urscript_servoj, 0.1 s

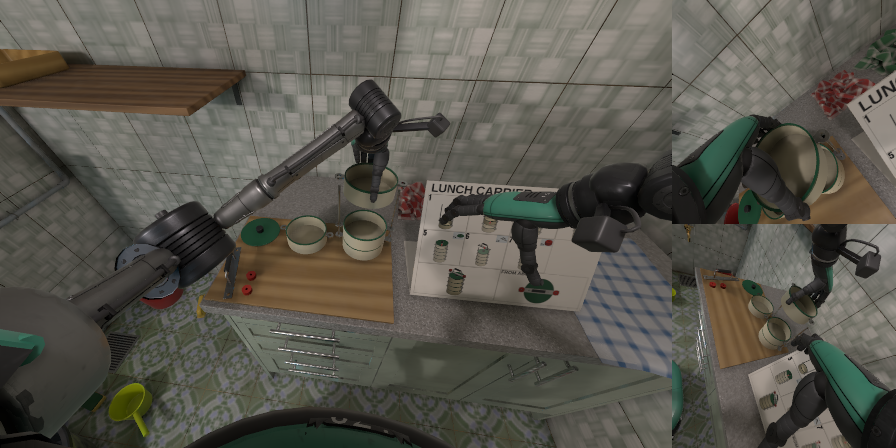R joints 139 81 -139 133 -90 48 -172, 377 -198 1182, 0 0 -100, 73 68 0, 96, tips 15 -33 109, 21 126 110, 3 127 111, -13 127 108, -30 122 87. L joints 61 10 -51 86 25 -93 50, 563 -9 1177, 0 -1 -100, -100 -1 0, 96, tips 16 20 119, 22 -115 120, 4 -113 122, -13 -110 120, -27 -102 103. Torso joints 444. Base. Head 8 45. Camera 82 12 1506, 70 10 -71, 14 -99 0
servoj([2.4176, 1.4053, -2.4234, 2.3157, -1.5753, 0.8361, -3.0049]) # right
rq_move(0) # right
set_thumb([0.015, -0.033, 0.109]) # right
set_index([0.021, 0.126, 0.110]) # right
set_middle([0.003, 0.127, 0.111]) # right
set_ring([-0.013, 0.127, 0.108]) # right
set_little([-0.030, 0.122, 0.087]) # right
servoj([1.0592, 0.1742, -0.8973, 1.4958, 0.4302, -1.6219, 0.8697]) # left
rq_move(0) # left
set_thumb([0.016, 0.020, 0.119]) # left
set_index([0.022, -0.115, 0.120]) # left
set_middle([0.004, -0.113, 0.122]) # left
set_ring([-0.013, -0.110, 0.120]) # left
set_little([-0.027, -0.102, 0.103]) # left
set_torso([0.444])
set_base([0.000, 0.000, 0.0000])
set_head([0.1422, 0.7843])

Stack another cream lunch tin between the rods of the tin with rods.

servoj([2.4190, 1.4072, -2.4227, 2.3170, -1.5746, 0.8380, -3.0052]) # right
set_thumb([0.015, -0.033, 0.110]) # right
set_index([0.021, 0.127, 0.110]) # right
set_middle([0.004, 0.127, 0.111]) # right
set_little([-0.030, 0.123, 0.087]) # right
servoj([1.0660, 0.1613, -0.8957, 1.4350, 0.4240, -1.5742, 0.8525]) # left
set_thumb([0.011, 0.009, 0.122]) # left
set_index([0.020, -0.097, 0.126]) # left
set_middle([0.005, -0.105, 0.124]) # left
set_ring([-0.012, -0.101, 0.123]) # left
set_little([-0.028, -0.104, 0.103]) # left
set_base([0.000, 0.000, 0.0001])
